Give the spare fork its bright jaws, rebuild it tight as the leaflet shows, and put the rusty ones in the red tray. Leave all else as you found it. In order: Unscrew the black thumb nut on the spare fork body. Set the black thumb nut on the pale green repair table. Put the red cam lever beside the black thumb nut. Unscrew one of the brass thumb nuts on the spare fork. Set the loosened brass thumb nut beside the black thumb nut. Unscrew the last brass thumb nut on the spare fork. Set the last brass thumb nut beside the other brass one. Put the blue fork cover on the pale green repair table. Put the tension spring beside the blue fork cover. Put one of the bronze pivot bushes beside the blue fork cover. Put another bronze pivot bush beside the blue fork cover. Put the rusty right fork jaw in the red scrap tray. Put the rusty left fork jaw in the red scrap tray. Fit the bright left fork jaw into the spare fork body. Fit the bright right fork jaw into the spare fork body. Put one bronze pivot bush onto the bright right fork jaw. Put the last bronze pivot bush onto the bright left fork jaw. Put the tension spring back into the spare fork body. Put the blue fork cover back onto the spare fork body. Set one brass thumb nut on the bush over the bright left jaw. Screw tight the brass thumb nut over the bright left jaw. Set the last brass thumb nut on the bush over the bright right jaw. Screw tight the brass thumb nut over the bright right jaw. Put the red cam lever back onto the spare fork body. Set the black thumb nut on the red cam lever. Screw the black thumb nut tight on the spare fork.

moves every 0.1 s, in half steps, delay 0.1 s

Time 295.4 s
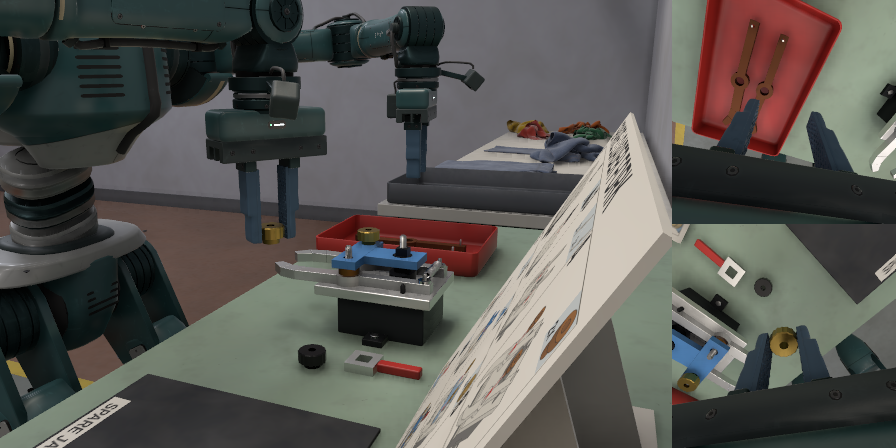C514 R484541402500600500419500442027e427485354 L532540486500600500470500404051e508486557

R571504560500398497500e570502553
R559518552501398499500 Le500496500
R548524540501400499500
R531530525500414497500
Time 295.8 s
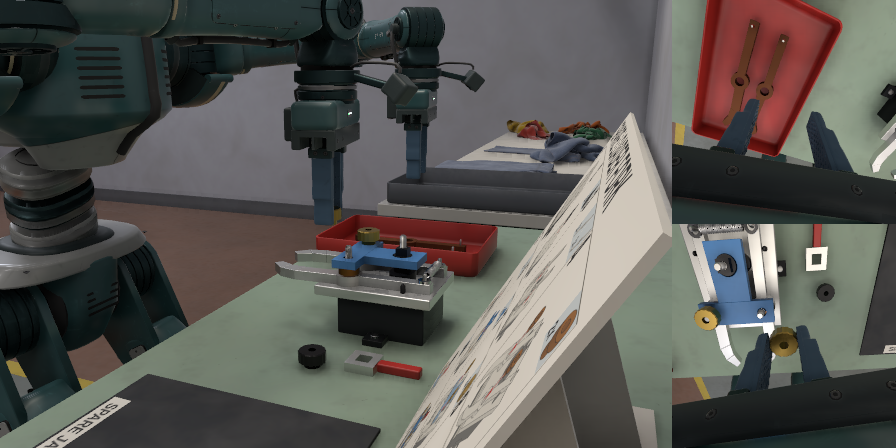C514 R499541415499600500483500402027e443485365 L532540486500600500470500404051e508486557

R515532513500434497500
R507518505501464499500
R501506501500488500500
hold
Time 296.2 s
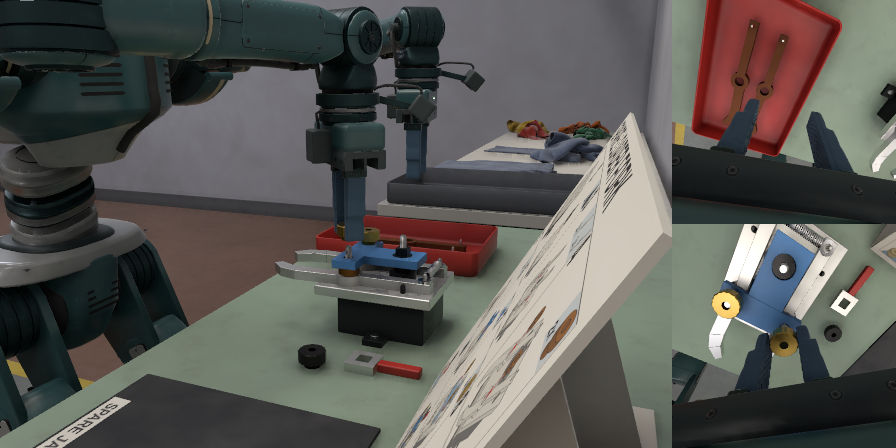C514 R503547419500600500531500405027e447488369 L532540486500600500470500405051e508486557

hold
R499502499
R499506499
R497510500
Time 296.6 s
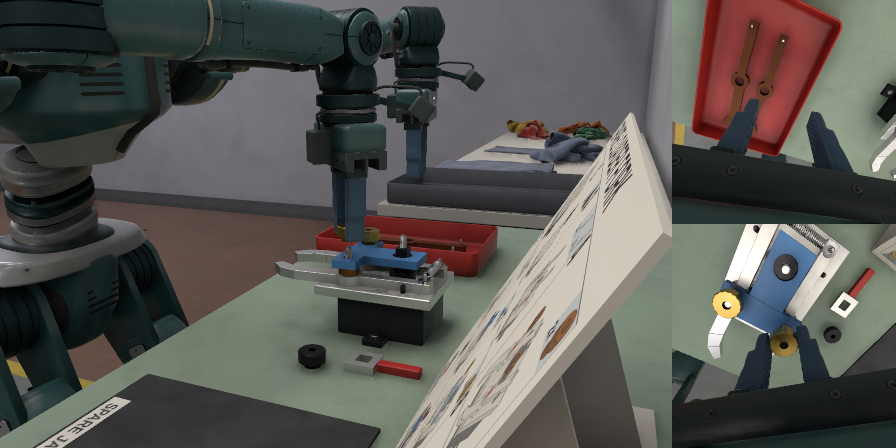C514 R503547419500600500532500405027e447489369 L532540486500600500470500404051e508486557

R500512500
R500512500
R500512500
R500510500
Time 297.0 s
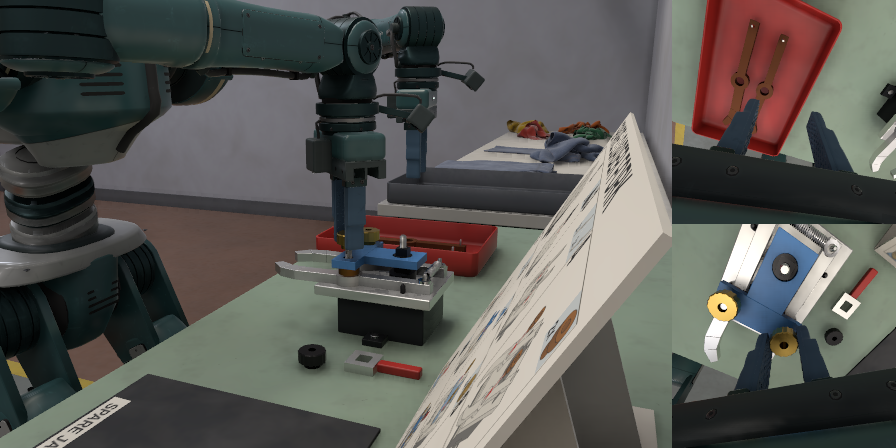C514 R503549419500600500532500405027e447490369 L532540486500600500470500404051e508486557

R500508500
hold
R500504500
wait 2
R500504500501550501500
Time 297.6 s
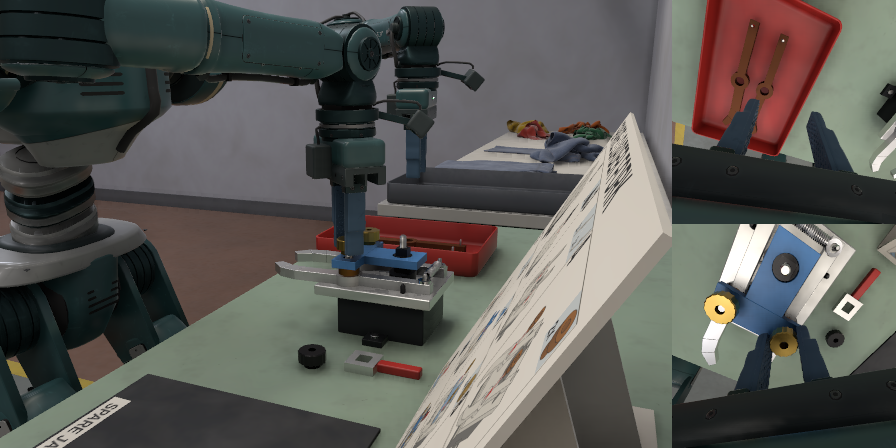C514 R503551419500600500532499405027e447490369 L532540486500600500470500404051e508486557

R500504500501600501500
R500504500500618500500
R500504500500618500500
R500504500500618500500
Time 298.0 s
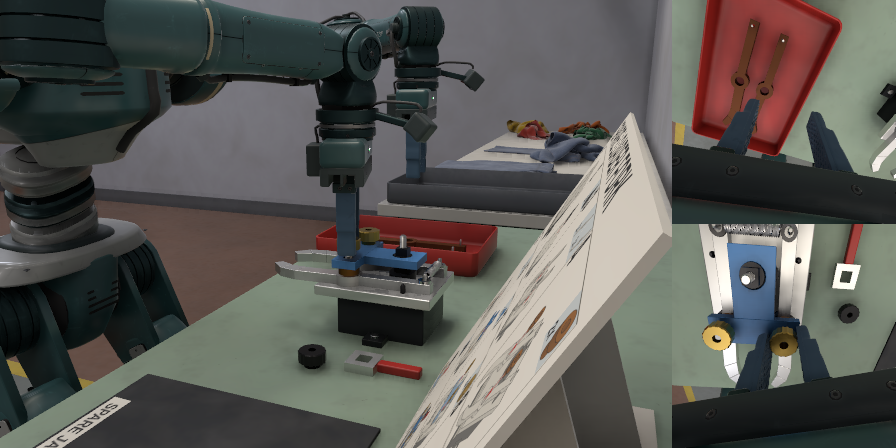C514 R503551419500600500475500403027e447491369 L532540486500600500470500404051e508486557

R500504500500620500500
R500504500500620500500
R500504500500620500500
R500502500500620500500
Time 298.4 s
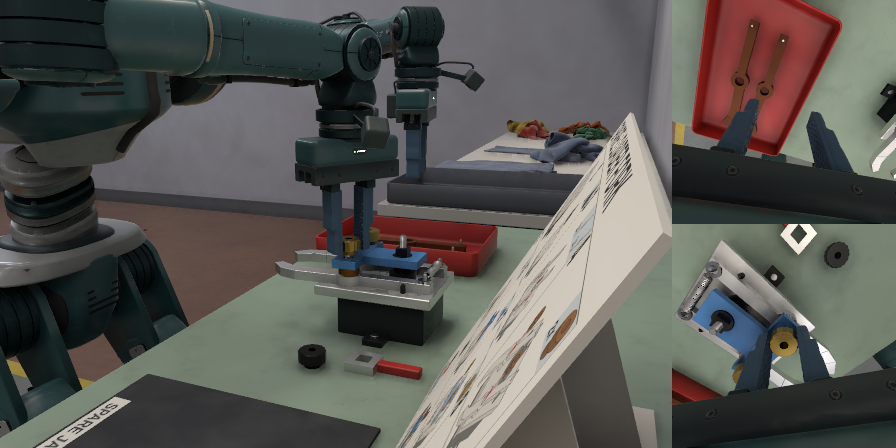C514 R503551419500600500409500459027e447491369 L532540486500600500470500404051e508486557

R500502500501620501500
R500502500501620501500e501496499
R500502500500620500500
R500502500499618501500
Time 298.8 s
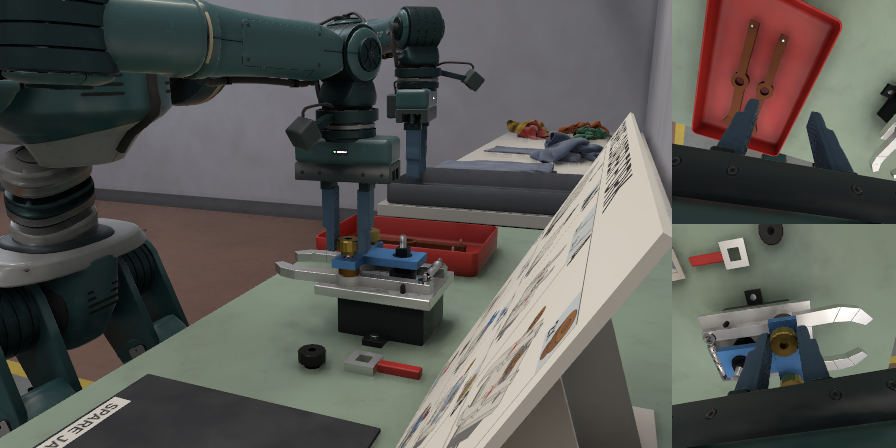C514 R503551419501600500411500545027e447491369 L532540486500600500470500404051e508486557

R500502500500618503500
R500502500500618500500
R500502500500618500500
R500502500501618501500
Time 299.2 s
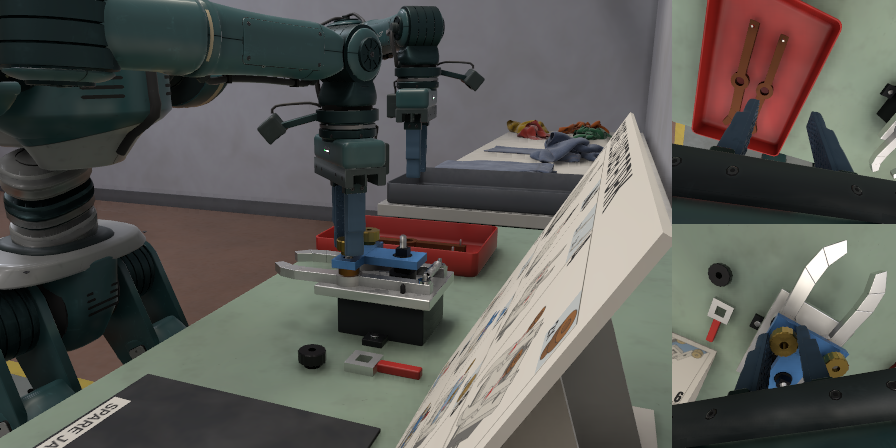C514 R503551419501600500479500598027e447491369 L532540486500600500470500404051e508486557

R500502500500618500500
R500502500500618500500
R500502500501618501500
R500502500501618501500
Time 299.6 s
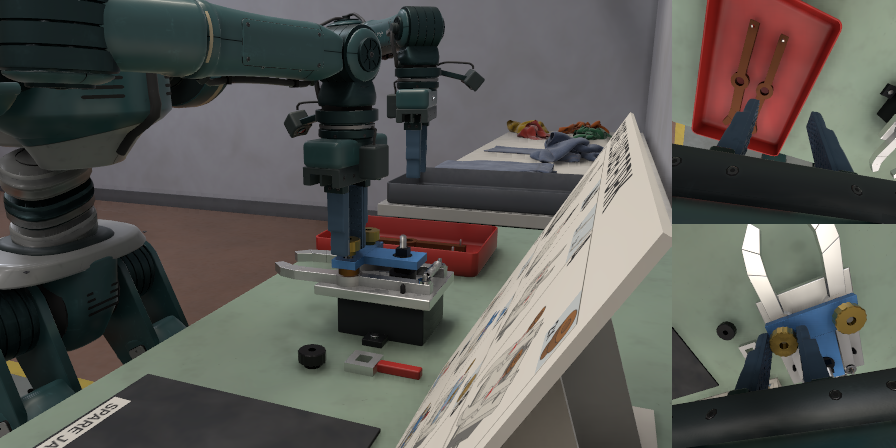C514 R503551419501600500563500578027e447492369 L532540486500600500470500404051e508486557

R500502500500618500500
R500502500499620501500
R500502500501612501500
R500502500501568501500
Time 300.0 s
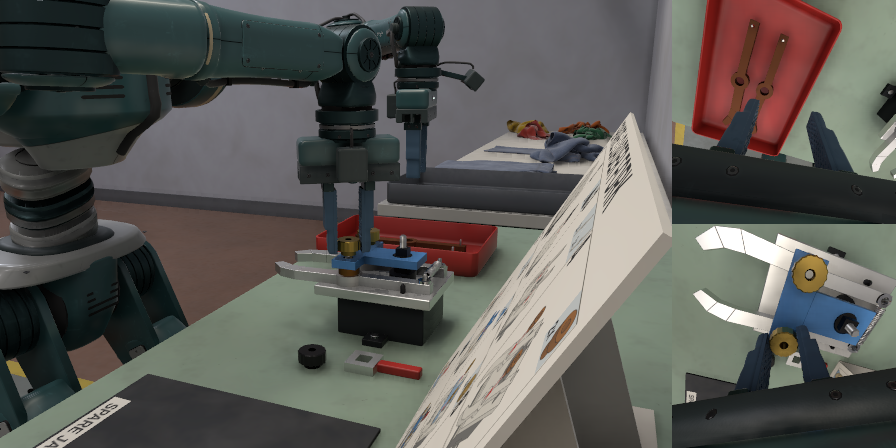C514 R503551419500600500600500499027e447492369 L532540486500600500470500404051e508486557

R500502500500524500500
hold
hold
R500502500500450500510
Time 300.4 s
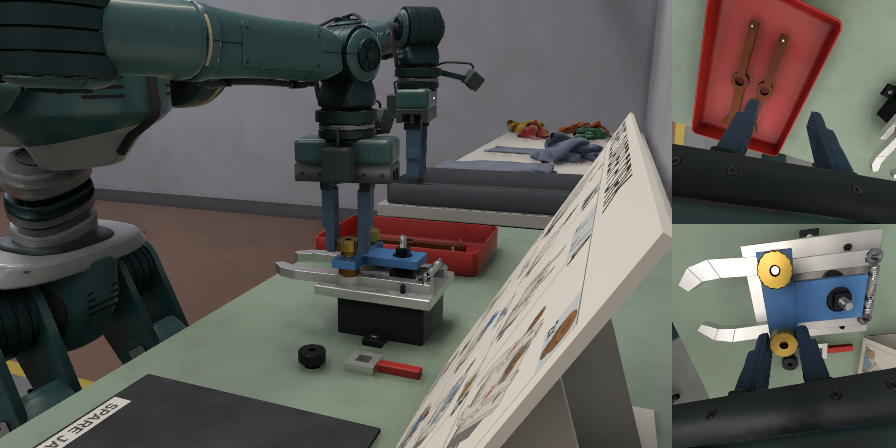C514 R503551419501600500595499469027e447492369 L532540486500600500470500404051e508486557

R500502500500400500500e500494500
R500500500500382500500
R500498500500380500500
R500500500500382500500
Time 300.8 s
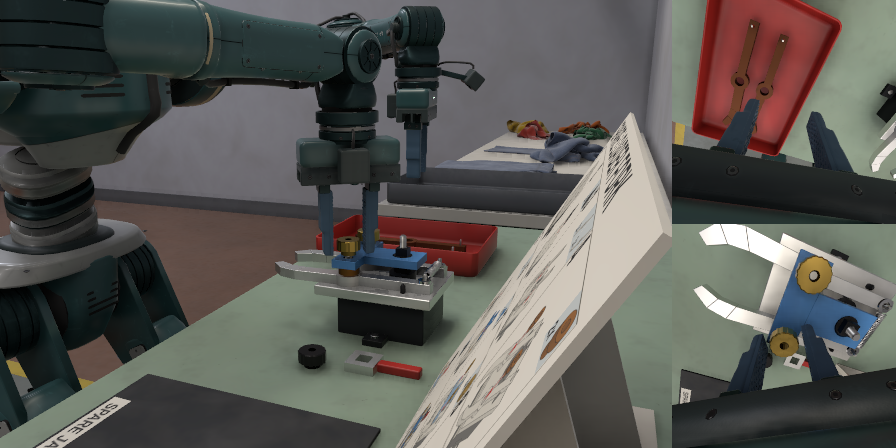C514 R503551419500600500596500527037e447492369 L532540486500600500470500404051e508486557

R500500500500382500500
R500498500501382499500
R500498500501382499500
R500500500500382500500
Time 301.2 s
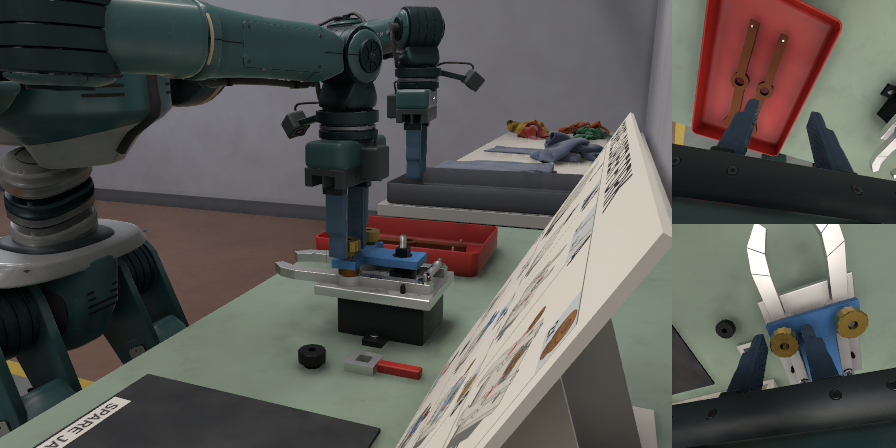C514 R503551419500600500540500592037e447492369 L532540486500600500470500404051e508486557

R500500500500382500500
R500500500501382499500e501492499
R500500500501382499500
R500500500500382500500
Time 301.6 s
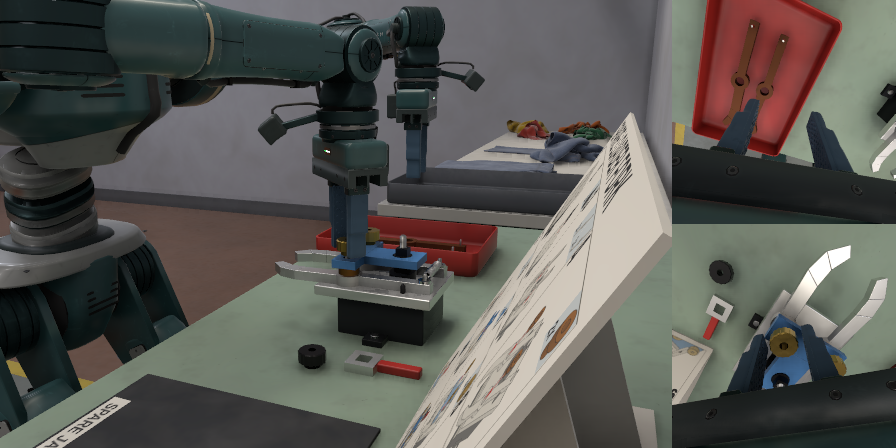C514 R503551419500600500454500589037e447491369 L532540486500600500470500404051e508486557

R500500500500382500500
R500500500501382499500
R500500500501382499500
R500500500500382500500
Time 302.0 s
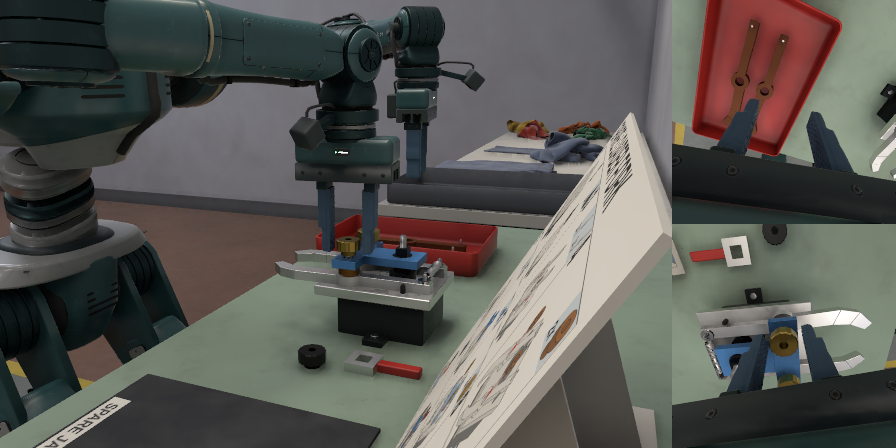C514 R503551419500600500402500520037e447491369 L532540486500600500470500404051e508486557

R500500500500382500500
R500500500500382500500
R500500500500382500500
R500500500501382499500e501490499
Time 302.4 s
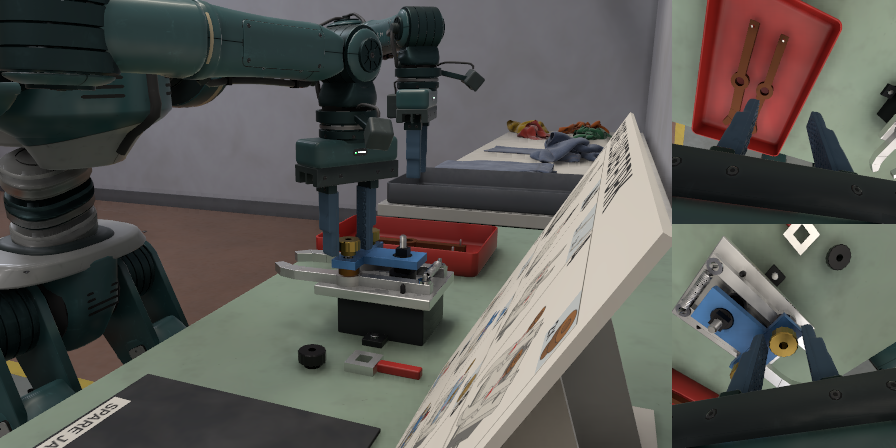C514 R503551419500600500423500436037e447492369 L532540486500600500470500404051e508486557

R500500500501382499500
R500498500500382500500
R500500500500390500500
R500500500500430500500
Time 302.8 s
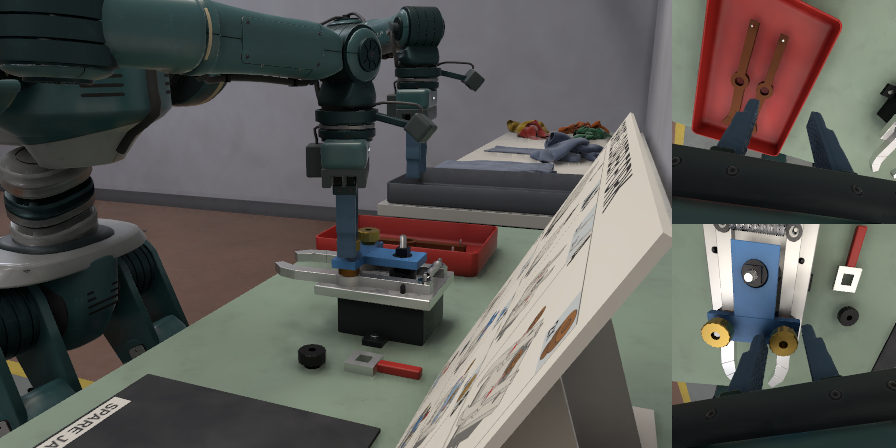C514 R503551419500600500501500400037e447491369 L532540486500600500470500404051e508486557

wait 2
R500500500500500500500
hold
R500500500500500500483
hold
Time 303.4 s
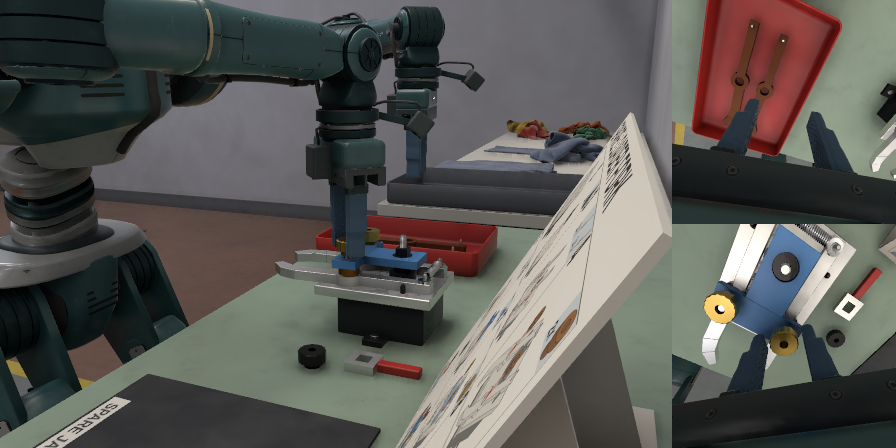C514 R503551419500600500532500405037e447491369 L532540486500600500470500404051e508486557

hold
hold
hold
hold
R500500500500508500500
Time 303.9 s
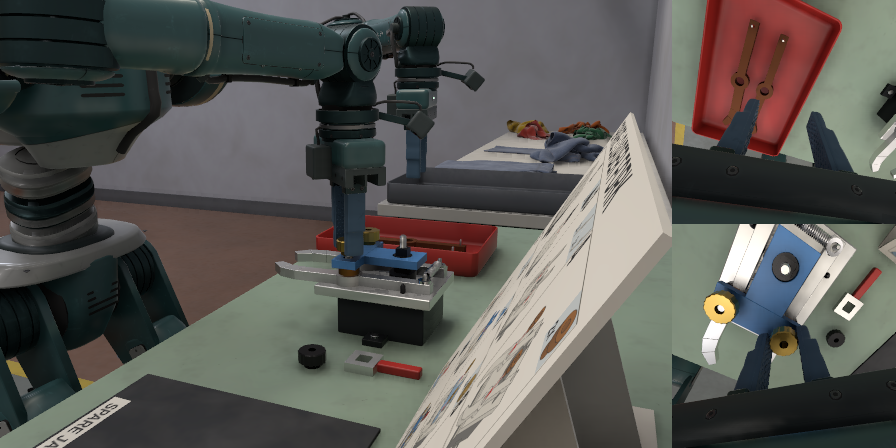C514 R503551419500600500532500405027e447491369 L532540486500600500470500404051e508486557

R500500500500550500500
R500500500500594500490
R500500500500614500500
R500500500499618501500
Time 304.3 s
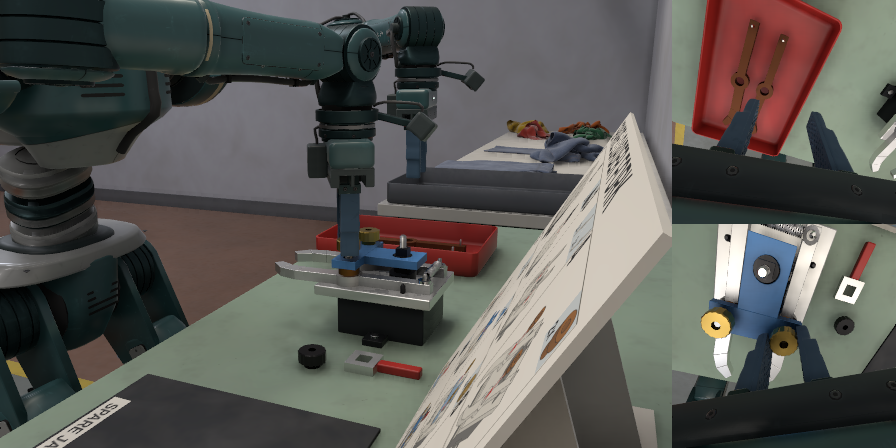C514 R503551419500600500496500400027e447491369 L532540486500600500470500404051e508486557

R500500500499618501500
R500500500500618500500
R500500500499618501500
R500500500499618501500
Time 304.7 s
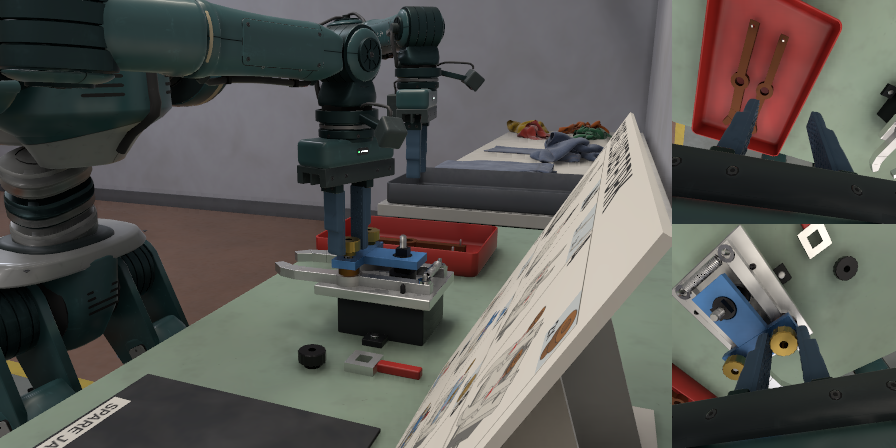C514 R503551419501600500420501440027e447491369 L532540486500600500470500404051e508486557

R500500500500618500500
R499500499500618500500
R499500499499618501500e499494499
R499500499500620503500
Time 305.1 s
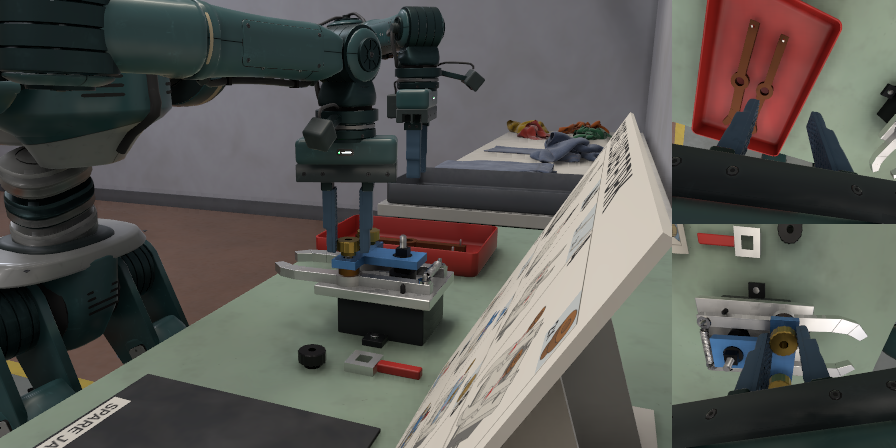C514 R503551419501600500403501524027e447492369 L532540486500600500470500404051e508486557

R499500499501620501500
R499500499501618501500
R499500499500618503500
R499500499500618503500
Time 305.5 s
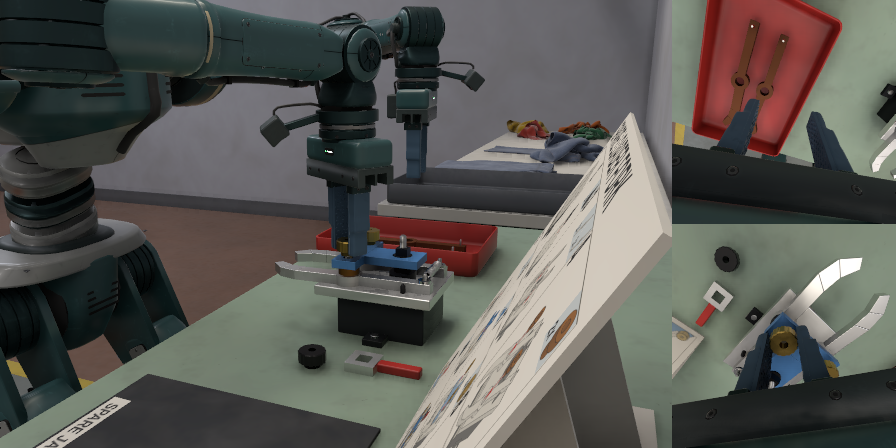C514 R503551419501600500458500591027e447491369 L532540486500600500470500404051e508486557

R499500499501618501500
R499500499500618500500
R499500501499618501500
R499500501500618500500
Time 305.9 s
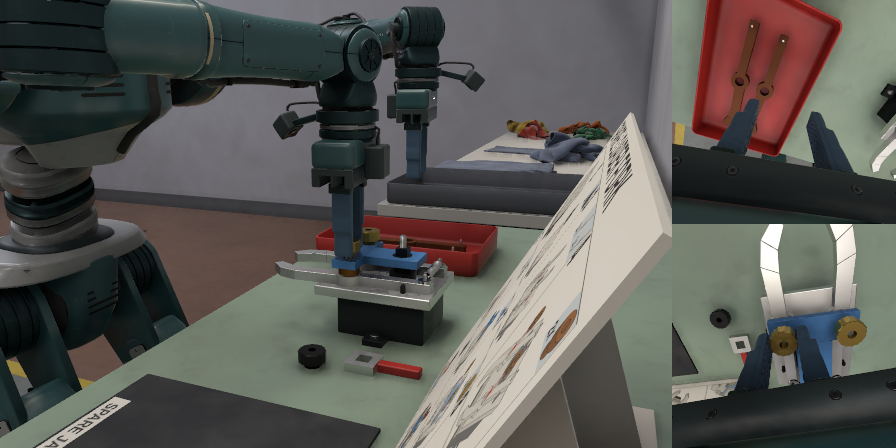C514 R503551419501600500544500590027e447492369 L532540486500600500470500404051e508486557

R499500501500618500500e499496499
R499500501500618503500
R499502501501618501500
R500500500500610500500
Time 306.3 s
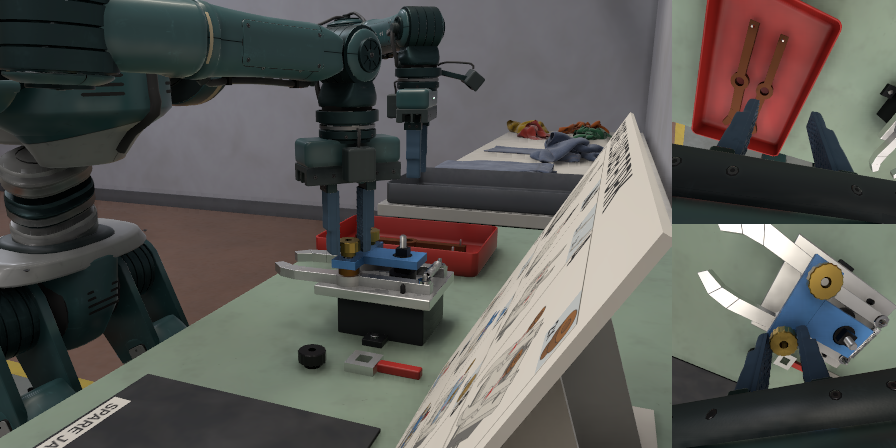C514 R503551419500600500598500522027e447492369 L532540486500600500470500404051e508486557

R500500500500570503500
hold
R500500500500504500500
hold
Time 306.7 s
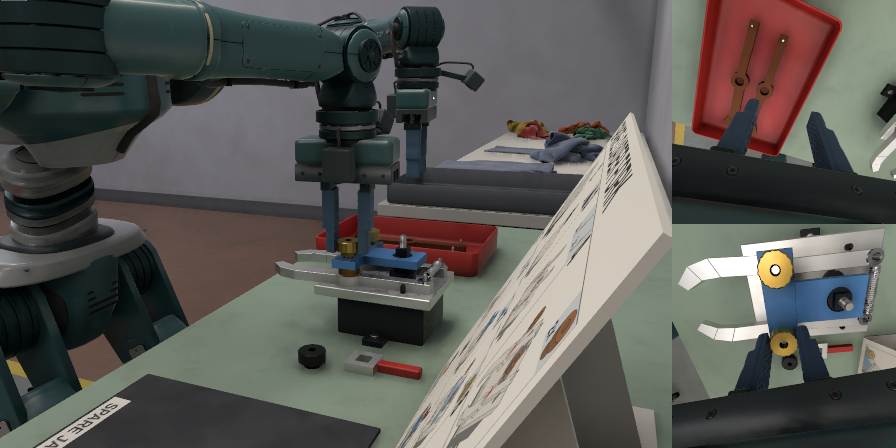C514 R503551419500600500595500469027e447492369 L532540486500600500470500404051e508486557

hold
R500500500500450500510
R500500500500400500500
R500500500500384500500
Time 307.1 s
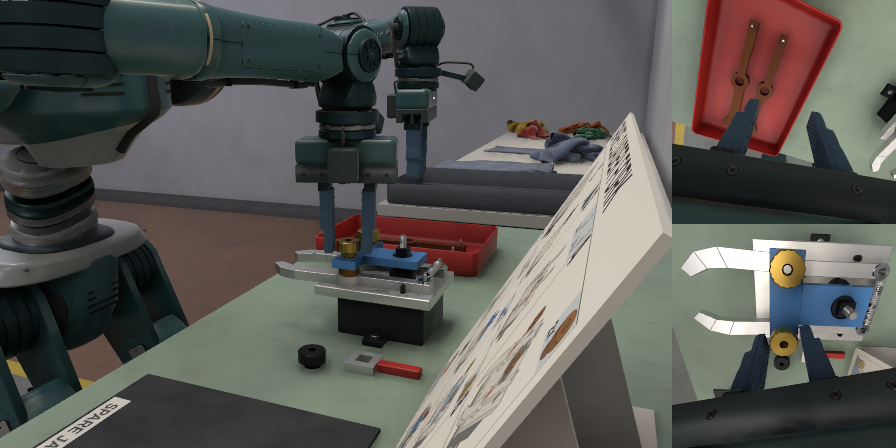C514 R503551419500600500600500494037e447492369 L532540486500600500470500404051e508486557

R500500500500384500500
R500500500500382500500
R500500500500382500500e499496499
R500502500501382499500
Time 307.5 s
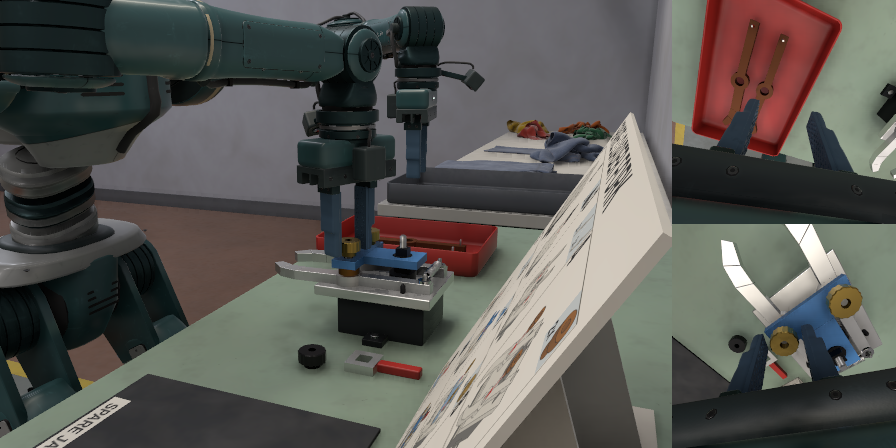C514 R503551419500600500568500574037e447492369 L532540486500600500470500404051e508486557

R500500500501382499500
R500500500500382500500
R500500500500382500500
R500500500500382500500
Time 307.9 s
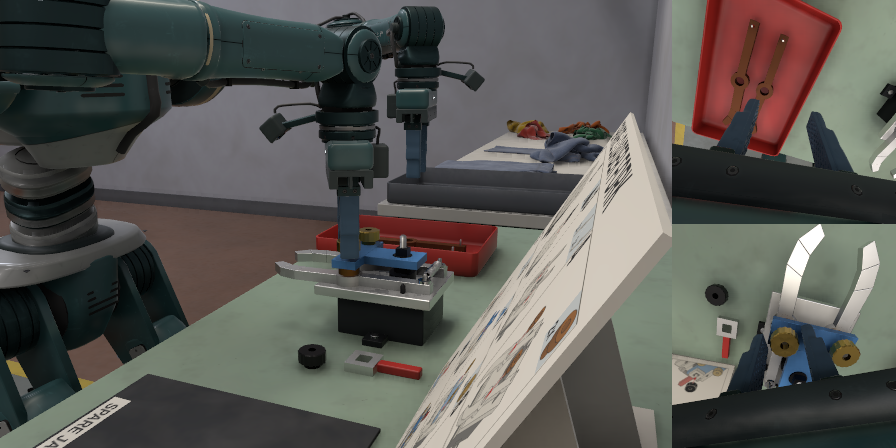C514 R503551419500600500485500599037e447492369 L532540486500600500470500404051e508486557

R500500500501382499500
R500500500501382499500e501490499
R500500500500382500500
R500498500500380500500
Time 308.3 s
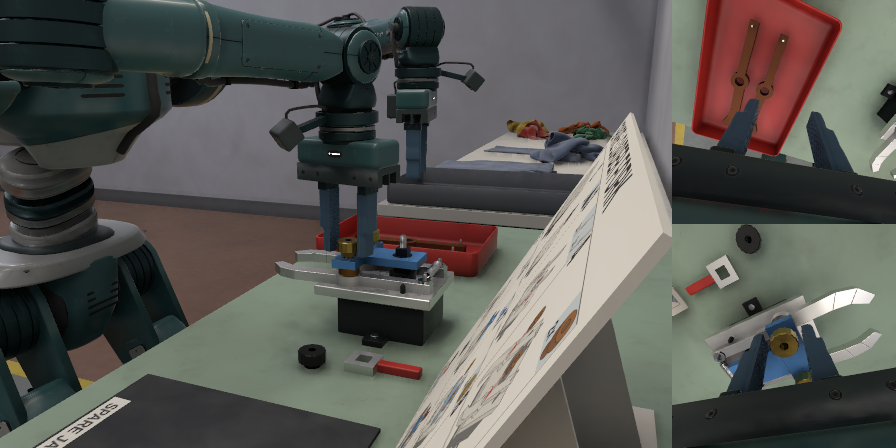C514 R503551419500600500414500551037e447491369 L532540486500600500470500404051e508486557

R500500500500382500500
R500500500500382500500
R500500500500382500500
R500500500500382500500
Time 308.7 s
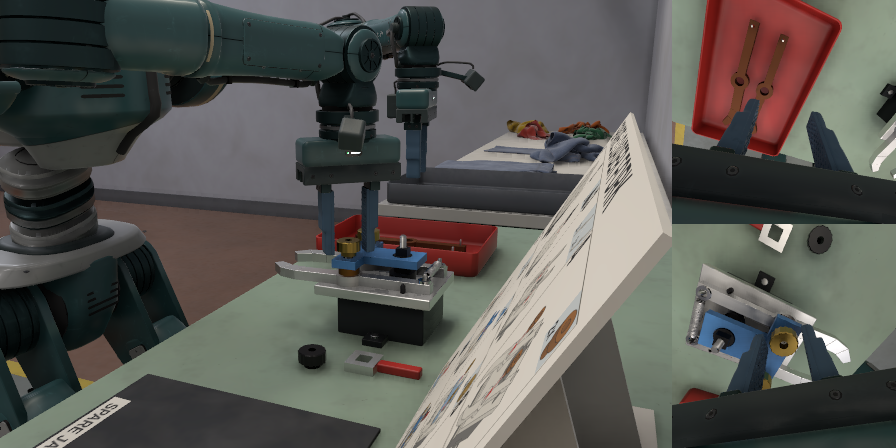C514 R503551419500600500407500465037e447491369 L532540486500600500470500404051e508486557

R500500500500382500500
R500500500501382499500
R500500500501382499500
R500500500500382500500
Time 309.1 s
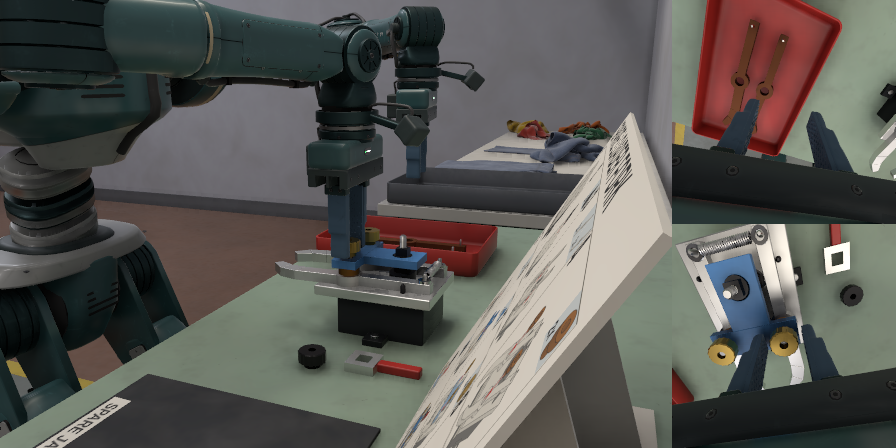C514 R503551419501600500469500405037e447492369 L532540486500600500470500404051e508486557

R500500500500390500500
R500500500500430500500
R500500500
hold
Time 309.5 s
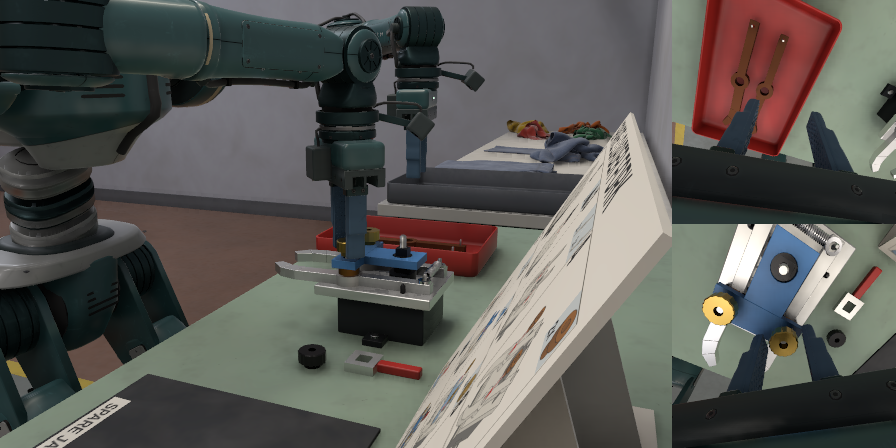C514 R503551419500600500532500405037e447492369 L532540486500600500470500404051e508486557

hold
R500500500500500500483
hold
hold
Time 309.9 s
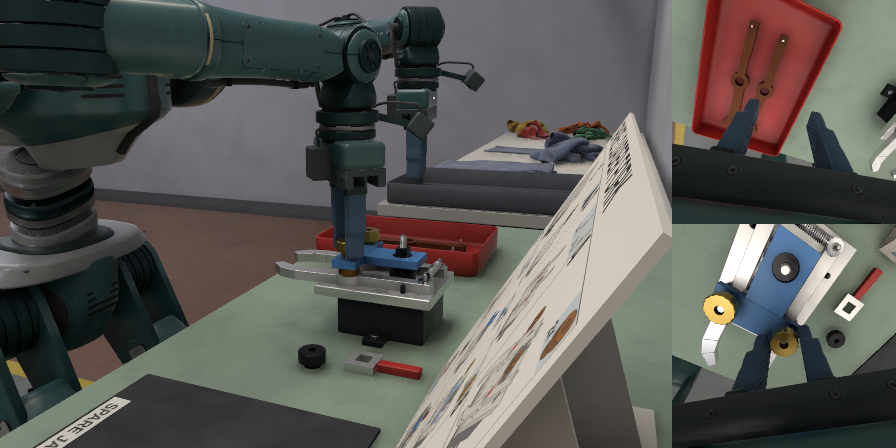C514 R503551419500600500532500405028e447492369 L532540486500600500470500404051e508486557

hold
R500500500500508500500
R500500500500550500500e503490500
R500500500500594500490
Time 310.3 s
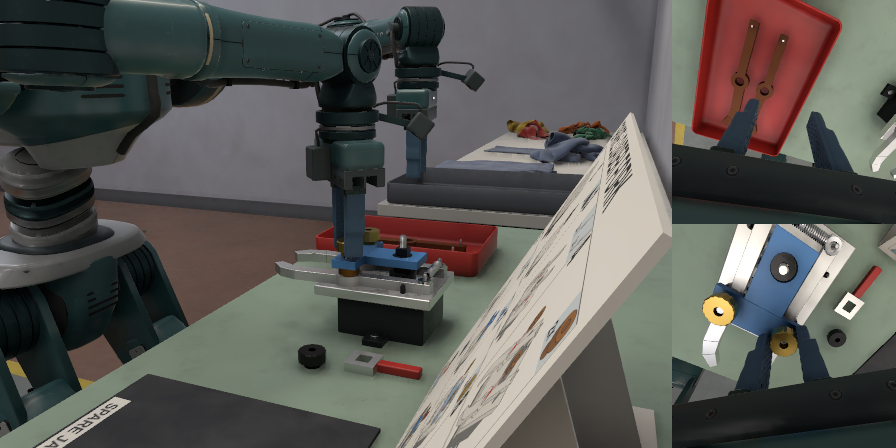C514 R503551419500600500525500403027e447492369 L532540486500600500470500404051e508486557

R500500500499614501500
R500500500499618501500
R500500500500618500500
R500500500500618500500
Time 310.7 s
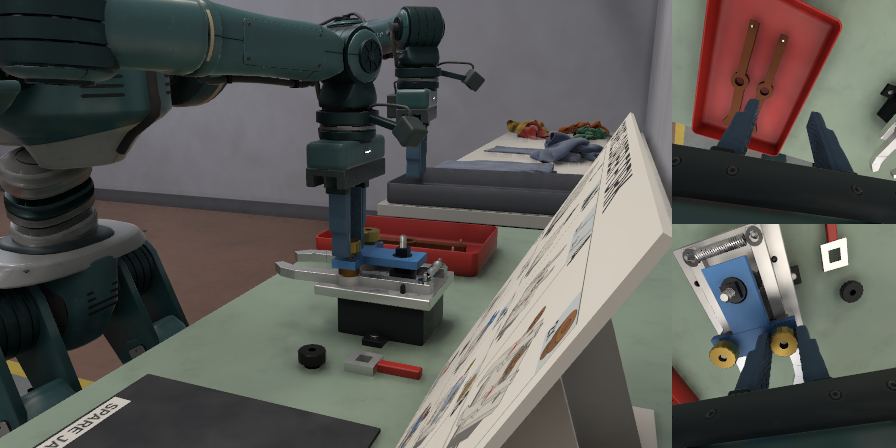C514 R503551419500600500444500417027e447491369 L532540486500600500470500404051e508486557

R500500500500618500500
R500500500500618500500
R500500500499618501500
R500500500499618501500
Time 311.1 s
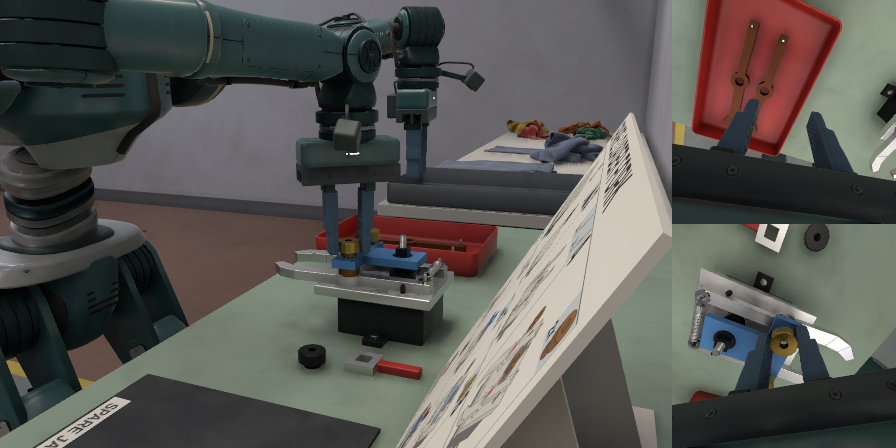C514 R503551419500600500400500491027e447491369 L532540486500600500470500404051e508486557

R500500500500618500500
R499500499500620500500
R499500499501620501500
R499500499501618501500
